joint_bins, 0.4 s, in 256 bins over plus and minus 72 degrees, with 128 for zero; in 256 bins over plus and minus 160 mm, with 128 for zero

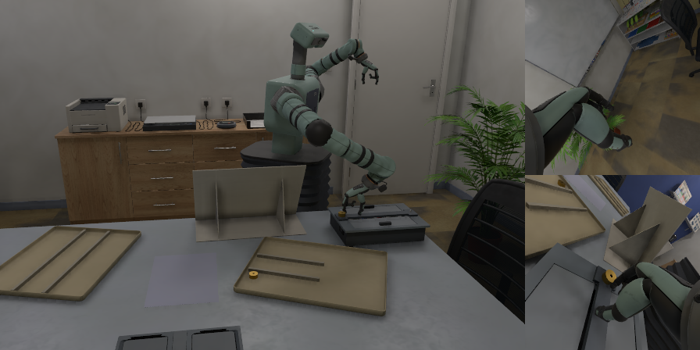R joints 60 63 -82 90 -120 115 -11, 360 -340 94, -1 0 -100, -98 -18 0, 25, tips 13 14 105, 11 67 106, 6 36 62. L joints -59 81 97 121 137 -100 46, 263 464 488, 0 -1 -100, -100 1 0, 34, tips 12 -7 105, 12 -72 105, 5 -37 62. Torso joints 298. Base. Camera 631 -1884 742, -36 88 -31, 92 38 0

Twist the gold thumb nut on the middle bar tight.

127 132 127 126 128 127 122 74 128 128 128 129 127 128 128 128 128 128 128 128 128 128 128 128 108 128 128 128 128 128 128 128 128 128 128 128 128 128
